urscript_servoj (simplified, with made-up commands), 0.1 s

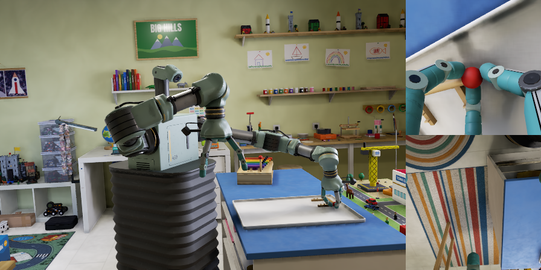R joints 111 51 -85 106 -122 136 97, 444 -275 330, 0 0 -100, 0 100 0, 142, tips 0 -82 147, 71 41 147, -71 41 147. L joints 74 42 -84 56 -145 98 -67, 604 479 26, 3 30 -95, 60 -77 -22, 18, tips 0 16 146, 16 -9 146, -13 -8 146. Torso joints 365. Base. Camera 1025 -1242 557, -54 83 -11, 84 54 -5
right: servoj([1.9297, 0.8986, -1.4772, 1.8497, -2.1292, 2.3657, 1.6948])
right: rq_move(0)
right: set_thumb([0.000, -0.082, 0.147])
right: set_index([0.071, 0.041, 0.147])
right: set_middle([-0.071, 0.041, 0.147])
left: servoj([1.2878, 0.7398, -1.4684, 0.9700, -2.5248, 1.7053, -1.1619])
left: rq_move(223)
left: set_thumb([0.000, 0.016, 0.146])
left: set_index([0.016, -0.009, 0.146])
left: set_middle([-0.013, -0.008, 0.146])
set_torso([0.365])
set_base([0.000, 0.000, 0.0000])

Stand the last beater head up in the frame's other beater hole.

right: servoj([1.9301, 0.8990, -1.4765, 1.8516, -2.1290, 2.3662, 1.6961])
left: servoj([1.3304, 0.8517, -1.4786, 1.1493, -2.5293, 1.7697, -1.1278])
left: rq_move(250)
left: set_thumb([0.000, 0.007, 0.142])
left: set_index([0.004, -0.002, 0.140])
left: set_middle([-0.002, -0.002, 0.140])
set_base([0.000, 0.000, -0.0001])
